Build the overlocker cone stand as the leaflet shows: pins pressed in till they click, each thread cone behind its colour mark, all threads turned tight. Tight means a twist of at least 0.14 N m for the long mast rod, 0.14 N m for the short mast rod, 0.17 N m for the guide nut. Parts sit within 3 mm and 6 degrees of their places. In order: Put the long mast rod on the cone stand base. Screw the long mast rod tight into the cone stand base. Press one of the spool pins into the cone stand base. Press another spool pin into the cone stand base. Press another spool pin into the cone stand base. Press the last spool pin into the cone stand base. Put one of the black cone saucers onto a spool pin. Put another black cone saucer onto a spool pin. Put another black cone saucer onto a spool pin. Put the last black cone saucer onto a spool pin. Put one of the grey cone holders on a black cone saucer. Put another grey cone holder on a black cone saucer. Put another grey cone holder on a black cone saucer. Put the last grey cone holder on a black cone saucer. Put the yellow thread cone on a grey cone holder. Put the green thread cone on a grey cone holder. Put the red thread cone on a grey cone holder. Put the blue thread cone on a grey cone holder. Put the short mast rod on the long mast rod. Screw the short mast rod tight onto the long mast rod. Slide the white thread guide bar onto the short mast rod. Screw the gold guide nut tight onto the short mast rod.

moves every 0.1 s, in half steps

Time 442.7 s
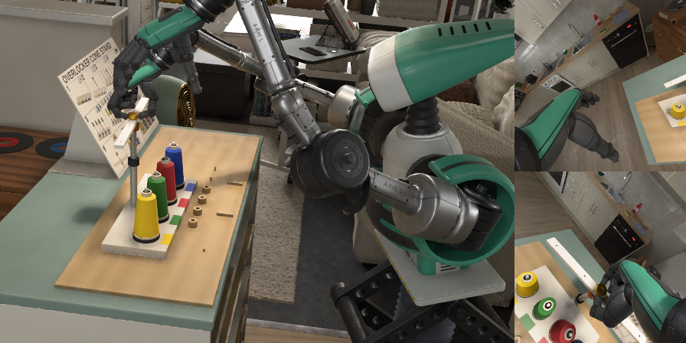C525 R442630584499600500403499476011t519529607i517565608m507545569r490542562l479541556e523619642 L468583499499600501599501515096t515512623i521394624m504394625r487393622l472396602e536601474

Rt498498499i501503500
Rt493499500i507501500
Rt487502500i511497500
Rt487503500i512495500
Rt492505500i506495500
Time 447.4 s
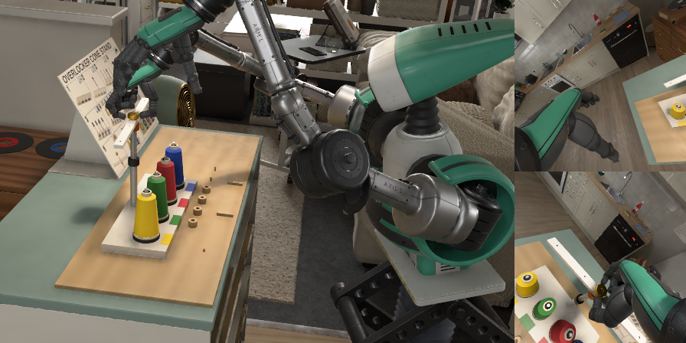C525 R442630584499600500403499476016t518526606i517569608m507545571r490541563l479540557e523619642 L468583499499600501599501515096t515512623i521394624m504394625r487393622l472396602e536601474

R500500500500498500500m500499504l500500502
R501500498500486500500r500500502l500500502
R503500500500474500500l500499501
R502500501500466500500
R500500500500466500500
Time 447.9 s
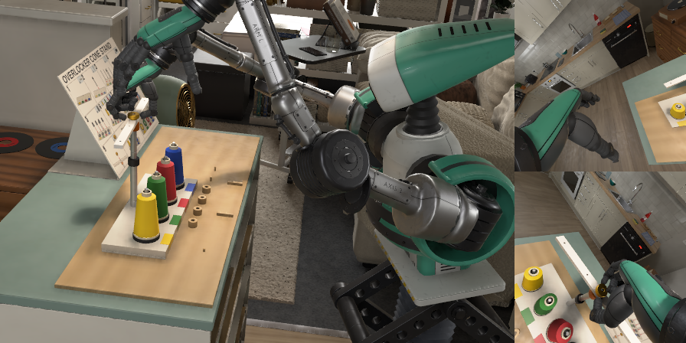C525 R442630584500600500408500461016t517525607i517569608m507544575r490540566l478540559e523620642 L468583499499600501599501515096t515512623i521394624m504394625r487393622l472396602e536601474

R498500499500478500500
hold
hold
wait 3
R502500501
hold
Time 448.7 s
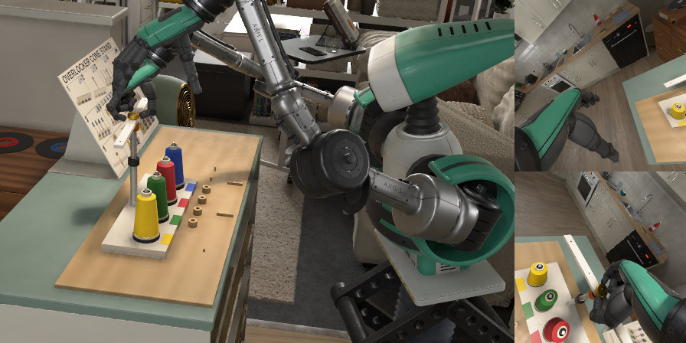C525 R442631584500600500412500452016t517525607i517569608m507544575r490540566l478539559e523621642 L467583499499600501599501515096t515512623i521394624m504394625r487393622l472396602e536601474

R503500500
hold
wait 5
Rt500505500i500495500
hold
Rt501504500i501495500
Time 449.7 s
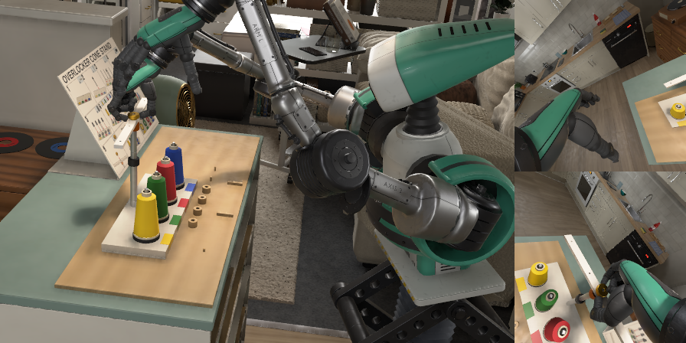C525 R442631584500600500412500452011t517528607i517566608m507544575r490540566l478539559e523621642 L467583499499600501599501515096t515512623i521394624m504394625r487393622l472396602e536601474

Rt500499500i500499500
R500500500498502499500t501503498i501495498m500500498r500500498l501500499
Rt501509496i502490495m500500497r500500497l501500497
R500500500500502500500t501513494i502487493m500500497r500500497
Rm500500497r500500497
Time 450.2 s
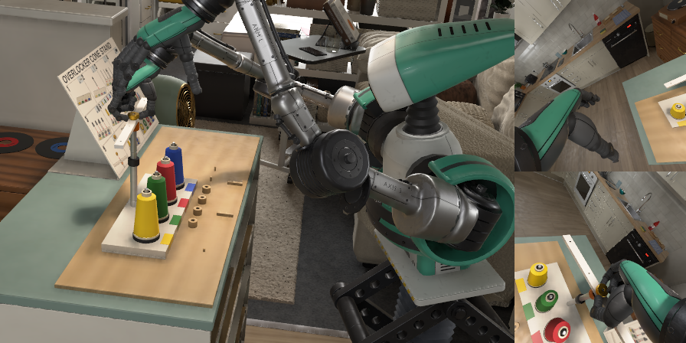C525 R442631584500600500411500454009t518529606i518564607m507544572r490540563l479540557e523621642 L467583499499600501599501515096t515512623i521394624m504394625r487393622l472396602e536601474

R503498500500504500500t501513494i503486493m500500497r500500497l500500498
R502498501500508500500m500500497r500500497l501501498
R500498500500510500500m500500497r500500497l501501498
R501498498500512500500m500500497r500500497l500501498
R503498500500514500500
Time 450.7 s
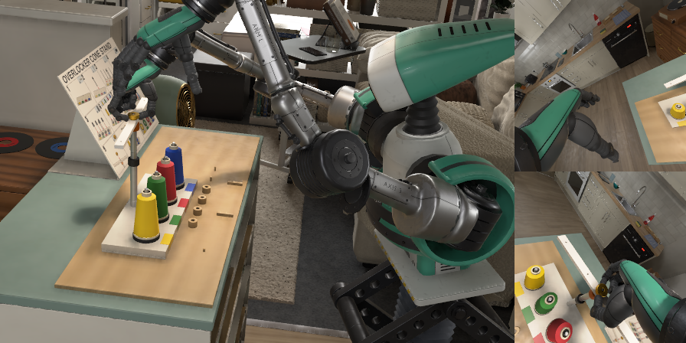C525 R442631584500600499408500462009t518530606i519564607m507544567r490540559l479541553e523621642 L467583499499600501599501515096t515512623i521394624m504394625r487393622l472396602e536601474

R503498500502514501500m500500497r500501497l500500498
R502498501502514501500
R500498500500514500500
R501498498500516500500m500501498r500501499l500501499
R503498500500516500500
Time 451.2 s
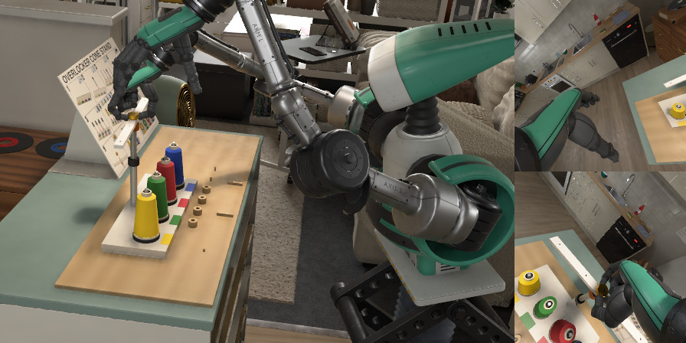C525 R442631584499600500403499475008t516530606i519563607m507544563r490541557l478541551e523620642 L467583499499600501599501515096t515512623i521394624m504394625r487393622l472396602e536601474

R502498501500514500500
R500498500500514500500i501487494r499502499
R501498498500516500500e500490497
R503498500500516500500
R502498501500516500500
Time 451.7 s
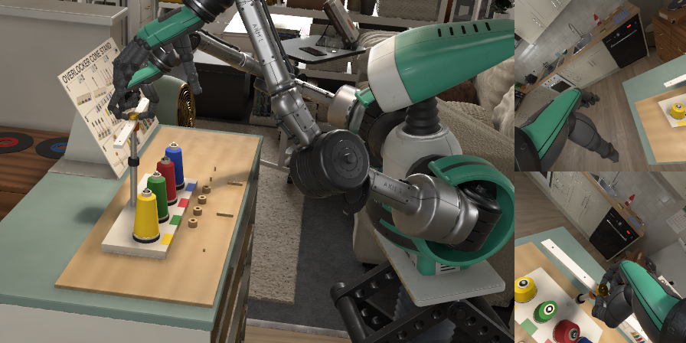C525 R443631584499600499401499488008t516531606i518563607m507545563r490543556l478542551e523619641 L467583499499600501599501515096t515512623i521394624m504394625r487393622l472396602e536601474

R500498500500516500500
R500498500500516500500
R502498501502516501500
R502498501502514501500
R500498500500510500500
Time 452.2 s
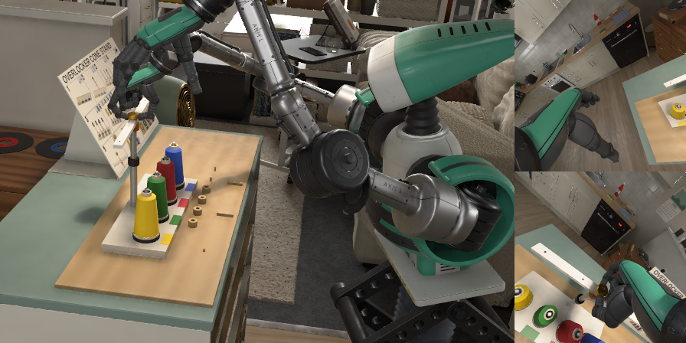C525 R443631584499600500400499501008t516531606i518563607m507545563r490543556l478542551e522618640 L467583499499600501599501515096t515512623i521394624m504394625r487393622l472396602e536601474

hold
R502498501501506498500
R502498501500506500500
R500498500500506500500
R500498500500508500500
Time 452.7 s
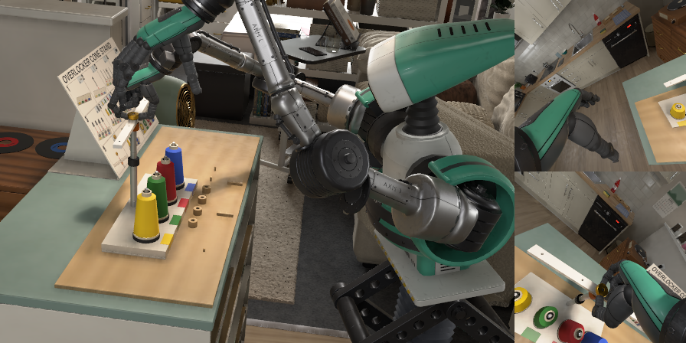C525 R443631584499600500400499506008t516531606i518563607m507545563r490543556l478542551e522618640 L467583499499600501599501515096t515512623i521394624m504394625r487393622l472396602e536601474

R500498500500512500500
R502498501500514500500
R503498500500516500500
R501498498500516500500t504512495
R500498500500516500500
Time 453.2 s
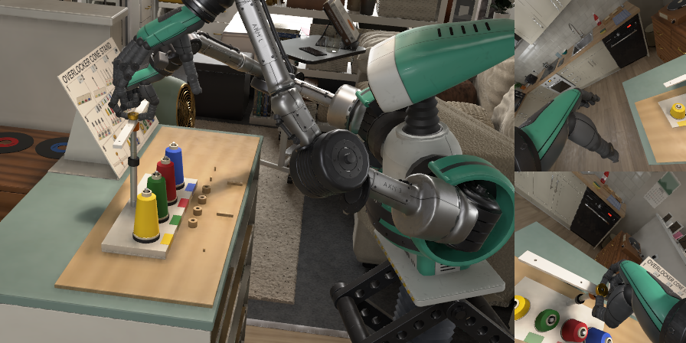C525 R443631584499600499402499518008t516531606i518563607m507545563r490543556l478542551e521617638 L467583499499600501599501515096t515512623i521394624m504394625r487393622l472396602e536601474

R500498500500516500500
R502498501500516500500
R500498500501514498500
hold
hold
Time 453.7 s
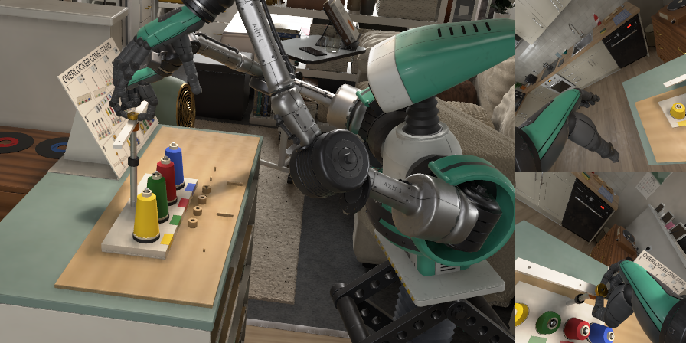C525 R443631584499600500404500528008t516531606i518563607m507545563r490543556l478542551e520616636 L467583499499600501599501515096t515512623i521394624m504394625r487393622l472396602e536601474

hold
R500498500500504500500
R501498498500508500500
R501498498500510500500
R500498500500510500500
R502498501500512500500t505513493i502488494
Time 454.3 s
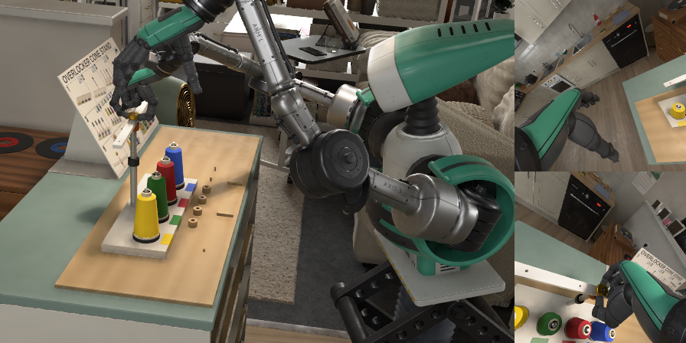C525 R443631584499600500406500533008t515531606i518563607m507545563r490543556l478542551e519616635 L467583499499600501599501515096t515512623i521394624m504394625r487393622l472396602e536601474

R502498501500512500500
R500498500500510500500
R500498500500510500500
hold
hold
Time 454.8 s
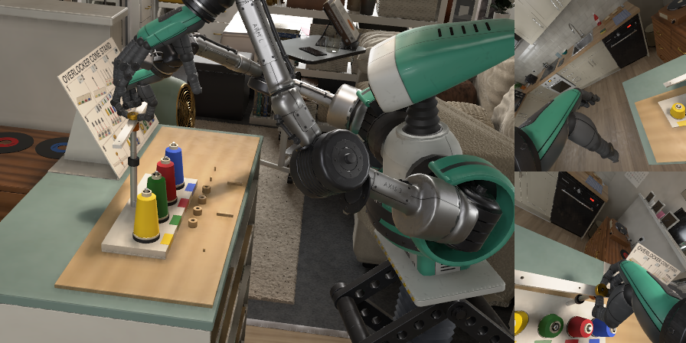C525 R443631584499600499409499541008t516531606i518563607m507545563r490543556l478542551e519616633 L468583499499600501599501515096t515512623i521394624m504394625r487393622l472396602e536601474

hold
hold
Rt503506497i501494497
Rt499500500i500499500
Rt500499500i500501500
Rt500498500i500501500
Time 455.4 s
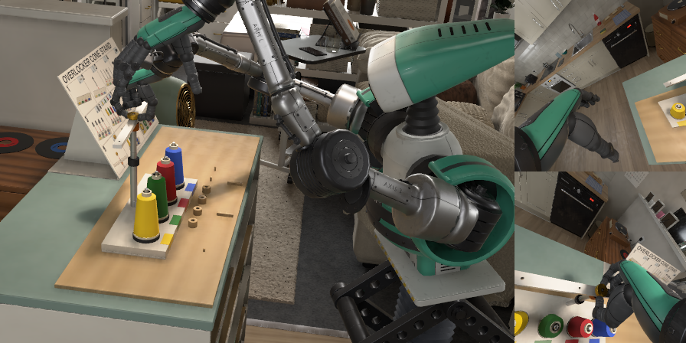C525 R443630584499600499409499541010t515529607i518564608m507545563r490543556l478542551e519616633 L468583499499600501599501515096t515512623i521394624m504394625r487393622l472396602e536601474

Rt501498499i500502499
Rt501497499i500502499
Rt501493500i499507500m500499504r500498504l500499503
Ri499505500m500498507r500499504
Rt501497500m500498507r500498507l501498506
Ri500501500m500500506
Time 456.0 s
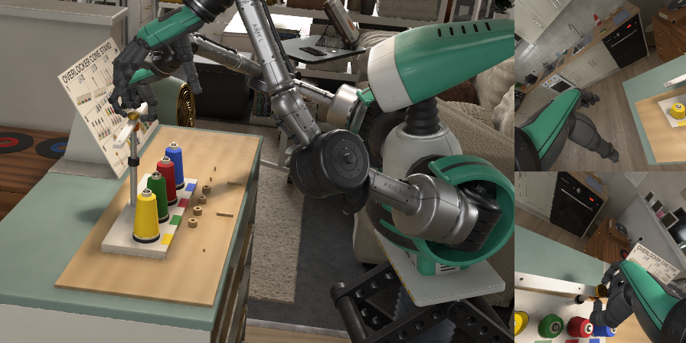C525 R443630584499600499409500541020t516522606i517571607m507543569r490541560l478540555e519616633 L467583499499600501599501515096t515512623i521394624m504394625r487393622l472396602e536601474

Rm500501505r500500503l500500503
Rr500500502l500500502
Rr500500502
hold
Rr500500502l501500501
R503500500500492500500e506496509
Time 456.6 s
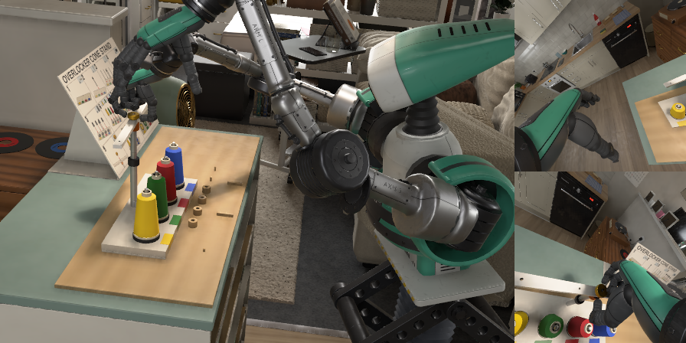C525 R443630584499600500409500541020t516522606i517571607m507544574r490541565l479539559e519616633 L467583499499600501599501515096t515512623i521394624m504394625r487393622l472396602e536601474

R503500500500480500500
R502500501500470500500
R499500502500466500500
R500500500500464500500
R500500500500464500500
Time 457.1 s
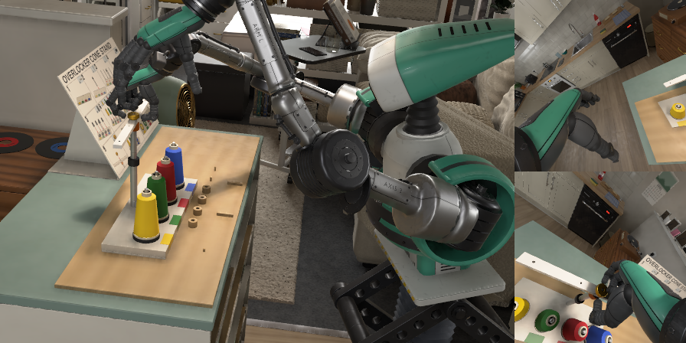C525 R443631584500600500401500517020t516522606i517571607m507544574r490541566l479539559e521617638 L467583499499600501599501515096t515512623i521394624m504394625r487393622l472396602e536601474

R500498500499464502500
R500498500499466502500
R500498500500466500500
R500498500500466500500
R500498500498466499500
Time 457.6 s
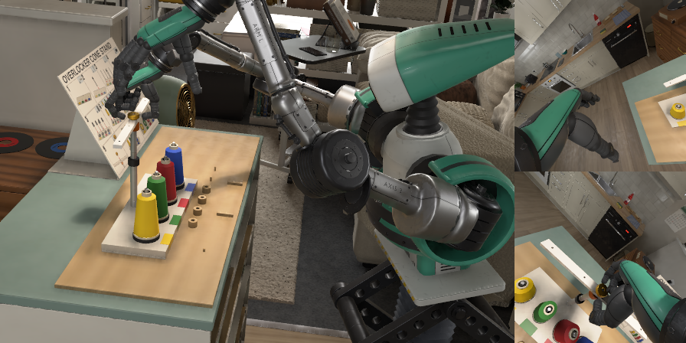C525 R443631584499600500401499485020t516522606i517571607m507544574r490541566l479539559e522619641 L468583499499600501599501515096t515512623i521394624m504394625r487393622l472396602e536601474

R500500500498464499500e506502509
R500500500500472500500
hold
hold
hold
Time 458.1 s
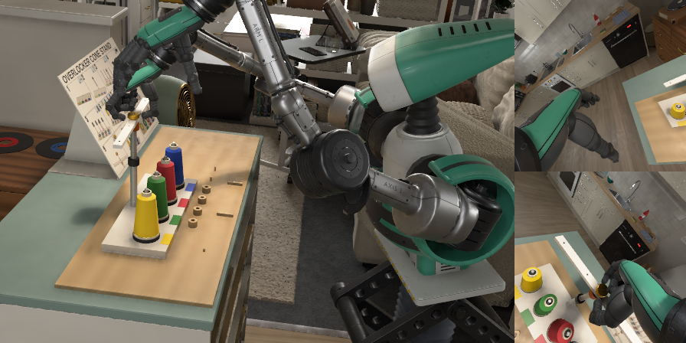C525 R443631584499600500406500467020t516522606i517571607m507544574r490541566l479539559e523620642 L468583499499600501599501515096t515512623i521394624m504394625r487393622l472396602e536601474

R500500500498498499500
hold
hold
hold
Rt501505500i501496500
hold
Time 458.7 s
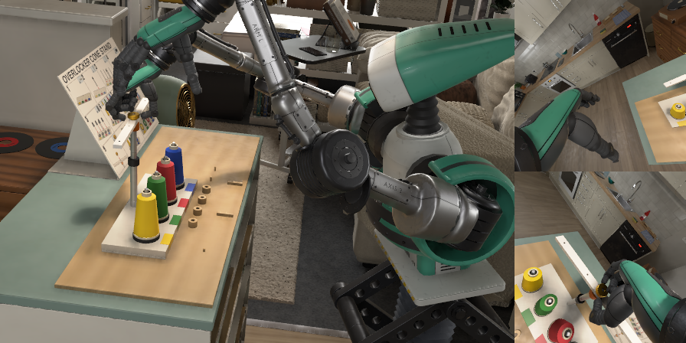C525 R442631584500600500406500466016t517525606i517569607m507544574r490541566l479539559e523620642 L467583499499600501599501515096t515512623i521394624m504394625r487393622l472396602e536601474

Ri500495500
Rt500502500i500496500
Ri500496500
Rt500502500i500496500
Rt500503500i500501500
Rt500502499i500498499r500500499
Rt500505498i501494497m500500497r500500497l500500498
Rt501507497i502490496
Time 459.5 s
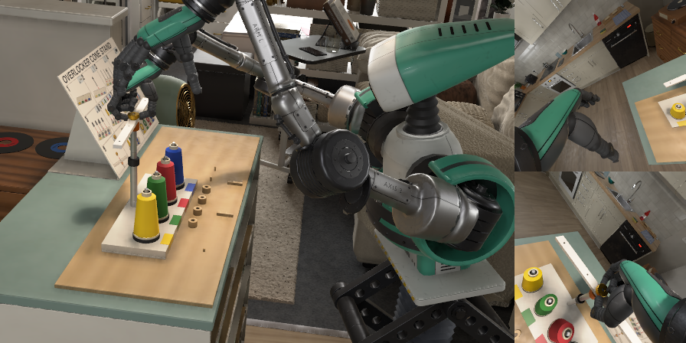C525 R442631584500600500406500466009t517529606i518564607m507544572r490541564l479539558e523620642 L467583499499600501599501515096t515512623i521394624m504394625r487393622l472396602e536601474

Rm500500497r500500497l501500497
Rt501509497i501491497m500500497r500500497
Rm500500497l501500498
Rm500500497r500500497l500500498
Rm500500497l500500498
hold
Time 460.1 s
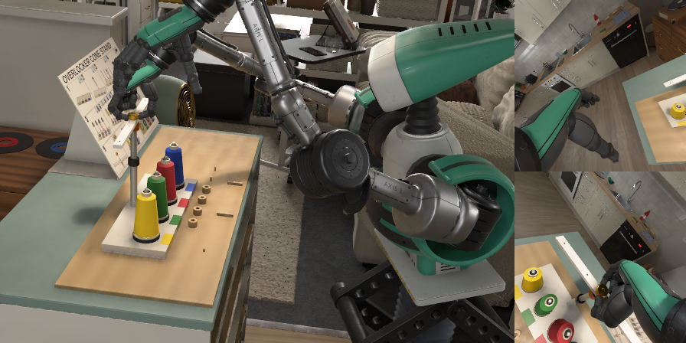C525 R442631584500600499406500466008t517530606i518563608m507544567r490540560l479540554e523620642 L467583499499600501599501515096t515512623i521394624m504394625r487393622l472396602e536601474

Rm500500497r500501497l500501498
hold
hold
Rm500501498r500501498l500501498
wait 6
Rt501506498i501496498m500500501r500500501l500500501
Rt500498500i500504500m500500502r500499502l500499502
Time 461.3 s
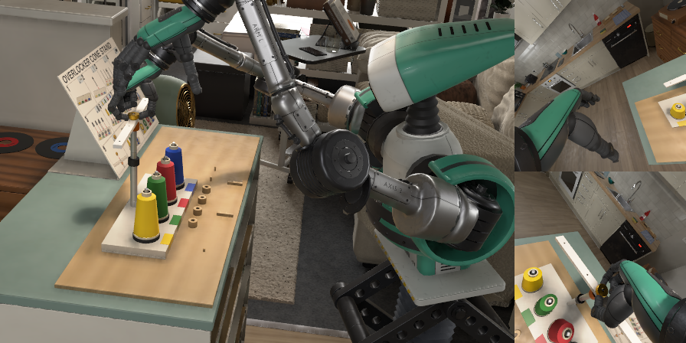C525 R442631584500600500406500466009t517530606i518563608m507545563r490542556l478541551e523620642 L468583499499600501599501515096t515512623i521394624m504394625r487393622l472396602e536601474

Rt499497500i501505500m500500503r500499503
Rt495498500i505503500m500500503l501499502
Rt490501500i510499500r500500502
Rt488503500i511496500m500500502l501500502
Rt491504500i507495500r500500502
